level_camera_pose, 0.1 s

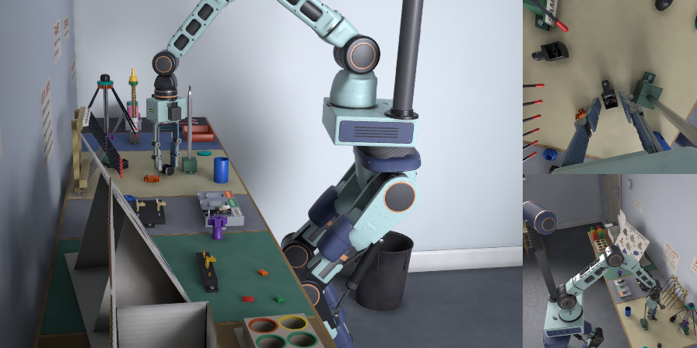R -251 542 1840, 0 100 0, 73 0 69, 43. Base. Camera 1322, 1 30 96, 100 -4 0
R437636710500600500573500569043 B500500500

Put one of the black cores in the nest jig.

R437636710500600500573500569017
